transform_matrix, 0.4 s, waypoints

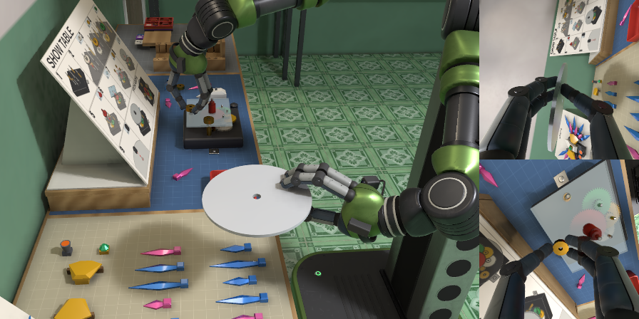R 541 -129 81, 0 -1 -100, -91 41 0, 18, tips 0 -18 146, 12 17 147, -12 18 147. L 384 335 177, 88 -45 17, 15 -8 -98, 0, tips 0 9 144, 12 -7 146, -12 -6 146. Base. Camera 528 928 625, -9 -83 -56, -100 9 2
right matrix: -0.406 -0.914 -0.005 0.541 -0.914 0.406 -0.006 -0.129 0.007 0.002 -1.000 0.081; gripper: 0.018; thumb: 0.000 -0.018 0.146; index: 0.012 0.017 0.147; middle: -0.012 0.018 0.147
left matrix: -0.459 0.152 0.875 0.384 -0.888 -0.082 -0.452 0.335 0.003 -0.985 0.173 0.177; gripper: 0.000; thumb: 0.000 0.009 0.144; index: 0.012 -0.007 0.146; middle: -0.012 -0.006 0.146
base: 0.000 0.000 0.000

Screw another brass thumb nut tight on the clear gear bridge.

right matrix: -0.816 -0.578 -0.003 0.540 -0.578 0.816 0.003 -0.129 0.000 0.004 -1.000 0.081; gripper: 0.000; thumb: 0.000 -0.001 0.138; index: 0.012 0.006 0.142; middle: -0.012 0.005 0.142
left matrix: -0.459 0.154 0.875 0.384 -0.889 -0.081 -0.452 0.336 0.001 -0.985 0.174 0.177; thumb: 0.000 -0.016 0.130; index: 0.012 0.021 0.128; middle: -0.012 0.016 0.133
